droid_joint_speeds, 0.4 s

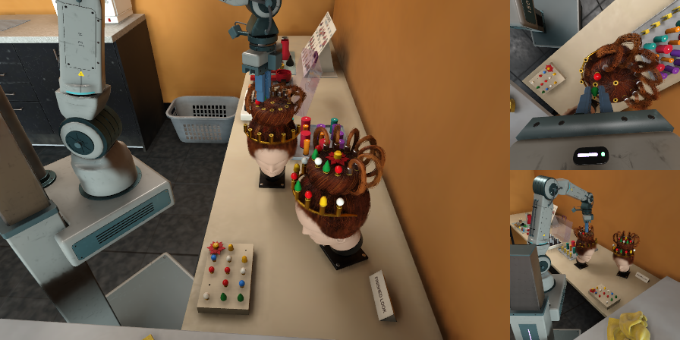R joints 53 10 19 104 -4 67 -131, 413 -255 311, 0 0 -100, 99 15 0, 13. Torso joints 518. Base. Camera -176 -779 674, 57 55 -61, 68 -74 -2

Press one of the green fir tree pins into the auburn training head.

[0.12, 0.08, 0.15, 0.13, -0.07, -0.19, 0.06, 1.00, 0.001, 0.000, 0.000, 0.000]
